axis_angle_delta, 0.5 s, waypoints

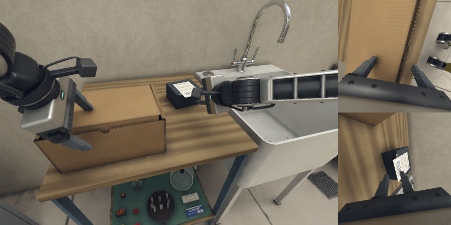R 567 -199 91, 83 19 -53, 52 12 85, 30. L 411 132 140, 36 -18 -92, -93 -8 -35, 96. Base. Camera 125 -15 375, 78 -13 -61, -17 -99 0

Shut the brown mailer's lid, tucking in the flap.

right position: 0.0 0.0 -0.1
left position: -0.2 0.0 0.8; rotation: 0.01 0.58 0.81 0.8; gripper: 9.6
base: 0.0 0.0 0.0
